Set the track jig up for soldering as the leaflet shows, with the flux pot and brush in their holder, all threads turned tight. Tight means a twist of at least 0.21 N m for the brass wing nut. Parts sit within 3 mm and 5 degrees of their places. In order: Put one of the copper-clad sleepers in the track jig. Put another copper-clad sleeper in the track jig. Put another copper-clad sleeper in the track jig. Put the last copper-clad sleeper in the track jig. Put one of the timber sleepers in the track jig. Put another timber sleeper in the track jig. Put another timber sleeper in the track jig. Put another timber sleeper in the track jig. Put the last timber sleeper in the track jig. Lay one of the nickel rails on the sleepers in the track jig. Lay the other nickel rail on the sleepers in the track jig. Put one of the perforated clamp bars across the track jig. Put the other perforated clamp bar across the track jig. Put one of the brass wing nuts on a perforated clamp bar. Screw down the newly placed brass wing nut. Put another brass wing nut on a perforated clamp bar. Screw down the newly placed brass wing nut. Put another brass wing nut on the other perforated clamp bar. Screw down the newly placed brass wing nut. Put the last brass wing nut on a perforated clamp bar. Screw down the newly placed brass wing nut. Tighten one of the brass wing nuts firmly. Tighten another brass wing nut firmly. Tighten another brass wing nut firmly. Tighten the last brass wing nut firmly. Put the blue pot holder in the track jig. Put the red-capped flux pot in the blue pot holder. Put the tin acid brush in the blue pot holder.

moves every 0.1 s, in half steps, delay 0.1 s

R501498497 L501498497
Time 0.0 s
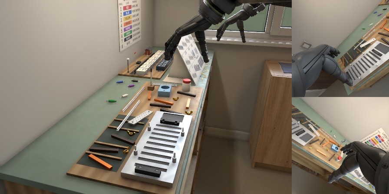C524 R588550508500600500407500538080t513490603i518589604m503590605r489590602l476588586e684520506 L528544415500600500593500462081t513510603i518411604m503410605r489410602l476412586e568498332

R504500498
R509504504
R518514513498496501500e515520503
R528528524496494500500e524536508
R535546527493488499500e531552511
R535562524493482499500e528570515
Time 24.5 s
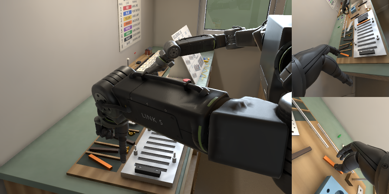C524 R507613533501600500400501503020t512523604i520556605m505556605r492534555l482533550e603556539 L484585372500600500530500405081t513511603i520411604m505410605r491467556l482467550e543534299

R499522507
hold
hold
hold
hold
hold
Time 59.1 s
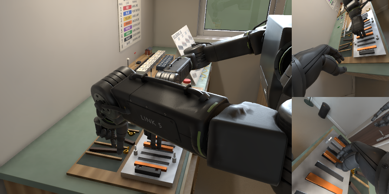C524 R510616418496600502465500406008t512528604i520549605m505549605r491536547l482535543e554567505 L484585371500600500530500405019t513476604i520445605m506445605r492467555l482467550e543536298

R503504503
R503506503
R503506503
R503506501
R503504501t500509497
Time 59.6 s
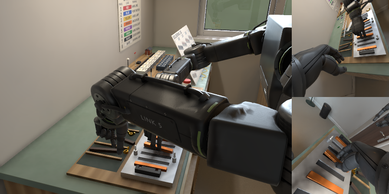C524 R510617419496600502466501406008t513529603i520550605m505549604r491536547l482535543e555568505 L484585371500600500530500405019t513476604i520445605m506445605r492467555l482467550e543536298

hold
hold
R503500501
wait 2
R503496501
R503490501
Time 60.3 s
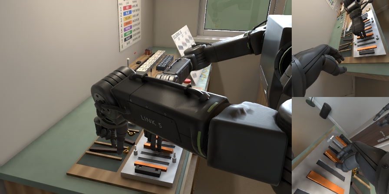C524 R510618419496600502466500406008t513529603i520550605m505549604r491536547l482535543e555568505 L484585371500600500530500405019t513476604i520445605m506445605r492467555l482467550e543536298

hold
hold
R503496501
hold
Rt499509497
hold
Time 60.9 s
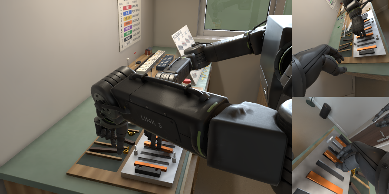C524 R510617419496600502466501406008t513529603i520550605m505549604r491536547l482535543e555567505 L484585371500600500530500405019t513476604i520445605m506445605r492467555l482467550e543536298

hold
hold
hold
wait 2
R503500501498496494500
R503502501498492490500
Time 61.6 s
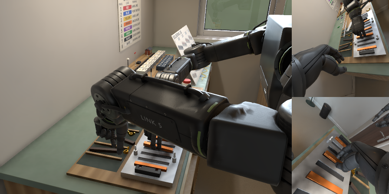C524 R510617418496600502466501406008t512529603i520549605m505549605r491536547l482535543e555567505 L484585371500600500530500405019t513476604i520445605m506445605r492467555l482467550e543536298

R500504500
R500504500498496494500
R502504499
R503504501
hold
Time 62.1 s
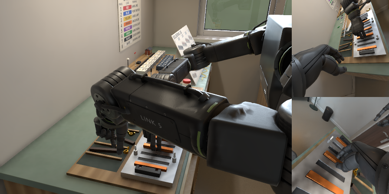C524 R510618418501600501470501405008t512529603i520549605m505549605r491536547l482535543e554568504 L484585371500600500530500405019t513476604i520445605m506445605r492467555l482467550e543536298

hold
R503500501
hold
hold
Rt500504499i500497499m500498499
Rt501500500i500501500m500499500
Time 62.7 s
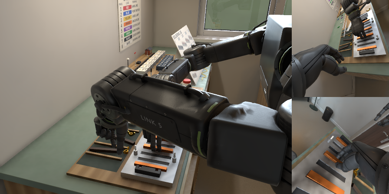C524 R510618418501600500470501405008t512529603i520549605m505549605r491536547l482535543e554568504 L484585371500600500530500405019t513476604i520445605m506445605r492467555l482467550e543536298

Rt500499500m500501500
Rt500499500i500502500m500502500
hold
hold
hold
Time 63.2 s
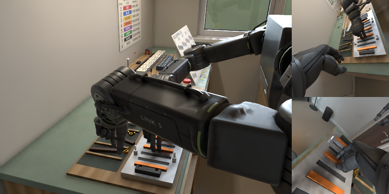C524 R510618418501600500470501405012t512527604i520551605m505551605r491536547l482535543e554568504 L484585371500600500530500405019t513476604i520445605m506445605r492467555l482467550e543536298

R501480502
R496460506500502500500t500498500i500503500m500502500
R474444520500508500500i500504500m500503500r500500501l500500501
R447442538500514500500t500497500m500503500r500499503l500498502
R420458556501522502500i500502500r501497504l501498505
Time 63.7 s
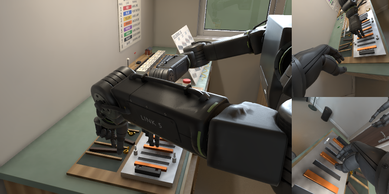C524 R509613419501600500468501405015t512526604i520554605m505553605r491536547l481535543e554566504 L484585371500600500530500405019t513476604i520445605m506445605r492467555l482467550e543536298

R403476568499526503500m501501500r500498505l500499503e493476503
R395496574499528503500r500500503l500500502
R395510574499528503500r500500502l500500501
R412526564501524502500t501499500r500500502l501500501
R436538547501518502500t501499501l501500501
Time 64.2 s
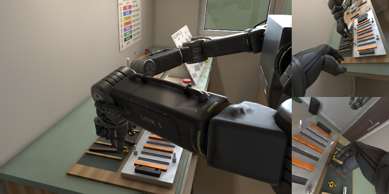C524 R487609433501600500451500413019t512524604i520555605m506555605r492534553l481533548e552562505 L484585371500600500530500405019t513476604i520445605m506445605r492467555l482467550e543536298

R463540529501512502500r500500502l500500501
R482534514m500501500r500500502l500500501
R496522506l500500501
hold
hold
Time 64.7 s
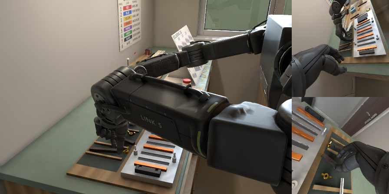C524 R480616438500600500445500416020t513523605i520555605m506556605r492534555l482533549e552565502 L484585371500600500530500405019t513476604i520445605m506445605r492467555l482467550e543536298

hold
Rl501500501
hold
R504502500
R504508498
R504518498
R504526500
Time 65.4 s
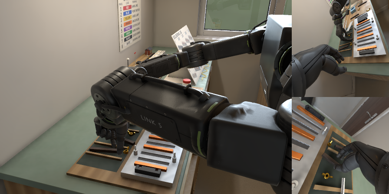C524 R480617438500600500445500416020t513523605i520555605m506556605r492534556l482533550e552565502 L484585371500600500530500405019t513476604i520445605m506445605r492467555l482467550e543536298

R503526501
R503520501
R503512501
R503506501
hold
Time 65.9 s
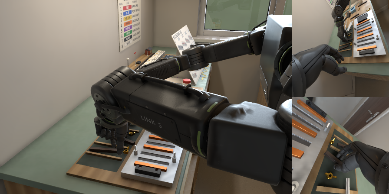C524 R480622438500600500445500416020t513523605i520555605m506556605r492534556l482533550e552568500 L484585371500600500530500405019t513476604i520445605m506445605r492467555l482467550e543536298

hold
Rt500506500i500496500m500496500
hold
Ri500496500m500496500
Rt500504500i500496500m500496500
Ri500496500m500496500
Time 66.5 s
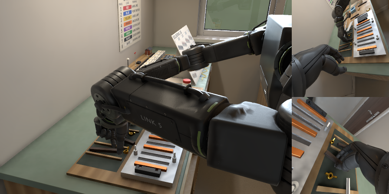C524 R480622438500600500445500416011t513528605i520552605m506552605r492534556l482533550e552568500 L484585371500600500530500405019t513476604i520445605m506445605r492467555l482467550e543536298

Rt500503499i500499500m499500500
Rt501508497i499498499m499499499r500500498l500500499
Rt501513495i499496498m500497498l500500498
Rt501511496i499495498m500495498r500500497
Ri499493498m500494498l500500498
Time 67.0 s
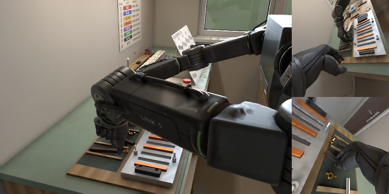C524 R480622438500600500445500416008t513530604i520551605m505551605r492534554l482533549e552568500 L484585371500600500530500405019t513476604i520445605m506445605r492467555l482467550e543536298

Rr500500498l501500498
Rr500500498
Rt501511497r500500498l500500498
hold
R503496501r500500498l500500498
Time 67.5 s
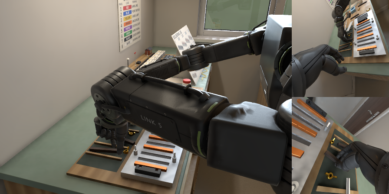C524 R480622438500600500445500416008t513530604i520550605m505550605r492534551l482533546e552568500 L484585371500600500530500405019t513476604i520445605m506445605r492467555l482467550e543536298

R503488501
R504474500r500501498l500501498
R507450497
R514432492500498500500e493464514
R531420476500492500500
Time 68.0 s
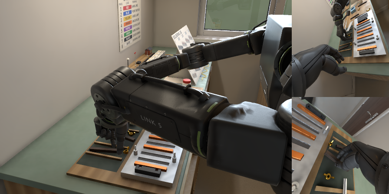C524 R481617438500600500445500416008t513530604i520550605m505551605r492534549l482534544e552566501 L484585371500600500530500405019t513476604i520445605m506445605r492467555l482467550e543536298

R549424457500486500500r500501499l500501499
R567440438500480500500
R578458429500478500500
R586478421499476498500
R588492421499476498500r499501499
